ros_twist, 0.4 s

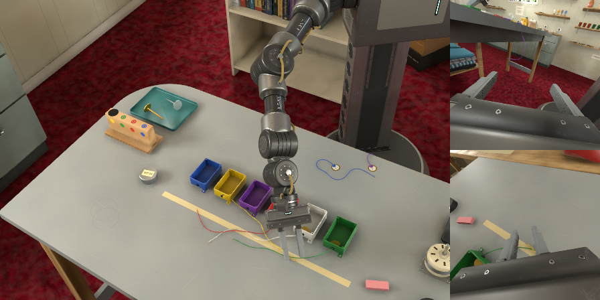R 822 -483 898, 77 6 -64, 7 -100 0, 28. L 474 137 744, -14 -98 -13, -99 14 -3, 110. Camera 1514 -609 2062, -68 -2 -73, 7 99 -8

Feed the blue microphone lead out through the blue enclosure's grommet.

right_twist: {linear: {x: -0.033, y: 0.030, z: 0.066}, angular: {x: -0.03, y: 0.02, z: 0.03}}
right_gripper: {position: 0.028}
left_twist: {linear: {x: 0.000, y: 0.000, z: 0.000}, angular: {x: 0.00, y: 0.00, z: 0.00}}
left_gripper: {position: 0.110}
